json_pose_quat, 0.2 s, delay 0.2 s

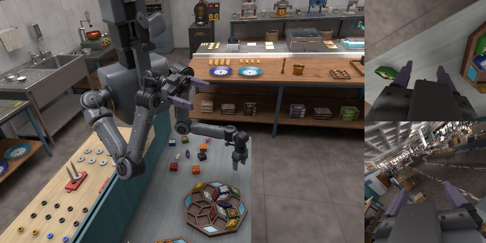R 502 -1 775, 95 30 -8, 27 -93 -26, 94. L 333 415 75, 0 -1 -100, 8 -100 1, 65. Base. Camera 1066 -426 1143, -71 44 -55, 57 81 -8
{"right": {"position": [0.502, -0.001, 0.775], "rotation": [0.192, -0.734, -0.015, -0.651], "gripper": 0.094}, "left": {"position": [0.333, 0.415, 0.075], "rotation": [0.003, 0.999, 0.041, 0.002], "gripper": 0.065}, "base": [0.000, 0.000, 0.000]}

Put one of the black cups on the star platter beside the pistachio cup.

{"right": {"position": [0.502, -0.001, 0.776]}, "left": {"position": [0.271, 0.493, 0.075], "rotation": [0.002, 0.992, 0.128, -0.001]}}
